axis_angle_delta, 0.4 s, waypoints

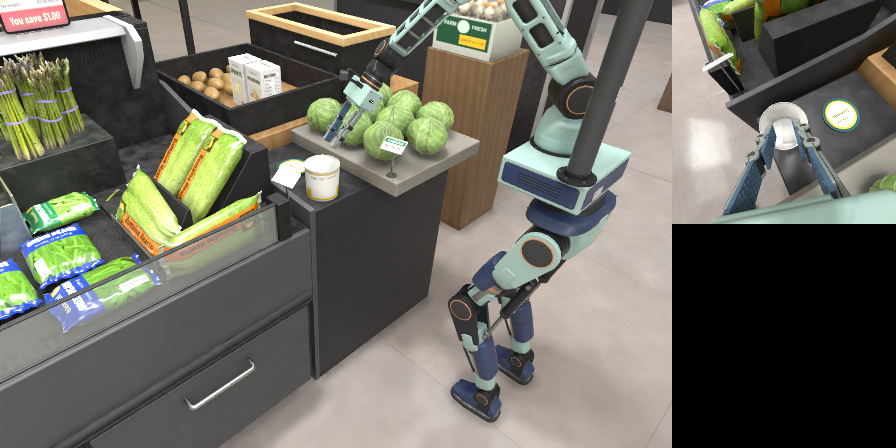R 531 365 983, 24 53 -81, 96 -25 12, 31. Camera -411 1216 1584, 60 -55 -58, -67 -74 0

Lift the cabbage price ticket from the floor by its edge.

position: -3.7 -8.2 4.1; rotation: 0.03 -0.41 0.91 37.5
